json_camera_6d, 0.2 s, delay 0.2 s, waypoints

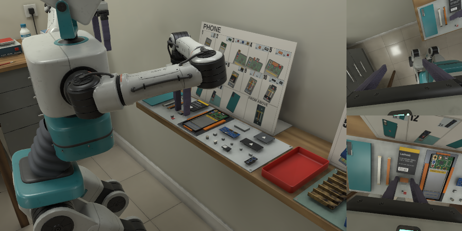R 34 -22 1212, 4 88 47, 60 36 -72, 42. L -284 -291 1313, 4 88 47, 45 40 -79, 128. Base. Camera 569, -4 -88 -47
{"right": {"position": [0.034, -0.022, 1.212], "rotation": [0.801, -0.314, 0.510, 0.598, 0.356, -0.718], "gripper": 0.042}, "left": {"position": [-0.284, -0.291, 1.313], "rotation": [0.890, -0.247, 0.383, 0.454, 0.404, -0.794], "gripper": 0.128}, "base": [0.000, 0.000, 0.000]}

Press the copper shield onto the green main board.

{"right": {"position": [0.035, -0.020, 1.213], "rotation": [0.802, -0.313, 0.508, 0.595, 0.354, -0.722], "gripper": 0.028}, "left": {"position": [-0.284, -0.291, 1.313], "rotation": [0.890, -0.247, 0.382, 0.453, 0.404, -0.795], "gripper": 0.128}, "base": [0.000, 0.000, 0.001]}
